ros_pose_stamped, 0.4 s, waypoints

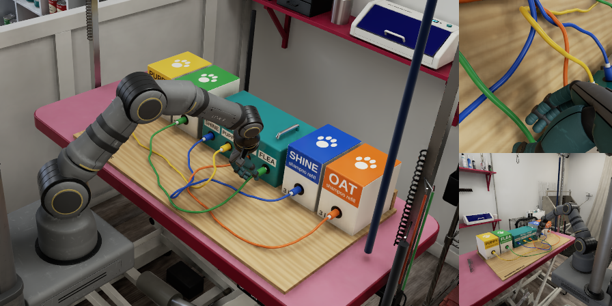R 558 -112 894, 39 -38 -84, 2 91 -41, 23, tips 13 21 105, 17 57 105, 4 57 105. Base. Camera -536 -992 1889, 63 55 -55, 69 -72 7
pose: {position: {x: 0.5579, y: -0.1116, z: 0.8937}, orientation: {x: -0.030, y: 0.958, z: -0.206, w: 0.196}}
gripper: {position: 0.0233}
thumb: {thumb_x: 0.0135, thumb_y: 0.0210, thumb_z: 0.1045}
index: {index_x: 0.0172, index_y: 0.0570, index_z: 0.1054}
middle: {middle_x: 0.0038, middle_y: 0.0569, middle_z: 0.1054}
base: {forward: 0.0000, left: 0.0000, turn_left: 0.000}

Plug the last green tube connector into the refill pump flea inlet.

pose: {position: {x: 0.5610, y: -0.1114, z: 0.8934}, orientation: {x: -0.030, y: 0.959, z: -0.205, w: 0.195}}
gripper: {position: 0.0069}
thumb: {thumb_x: 0.0130, thumb_y: 0.0297, thumb_z: 0.1046}
index: {index_x: 0.0175, index_y: 0.0488, index_z: 0.1055}
middle: {middle_x: 0.0033, middle_y: 0.0484, middle_z: 0.1054}
base: {forward: 0.0001, left: 0.0000, turn_left: 0.000}
